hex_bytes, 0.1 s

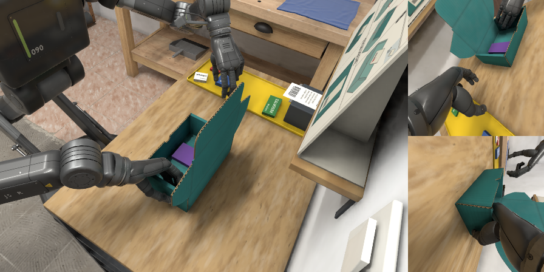R -43 583 290, 56 73 -38, 50 7 86, 5, tips 12 40 122, 20 59 125, 4 59 124, -12 58 122, -28 60 109. L 85 514 617, 7 100 -1, -37 4 93, 62, tips 15 -9 125, 24 -86 126, 6 -85 125, -10 -40 66, -22 -39 60. Base. Camera 611, 5 77 63, 100 -7 0

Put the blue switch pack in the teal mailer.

800800800800800800FE98008008008008008008008008008008008008008008007288DD84A7E77F268B5A5800800800800800800800800800800800800800800800800800800
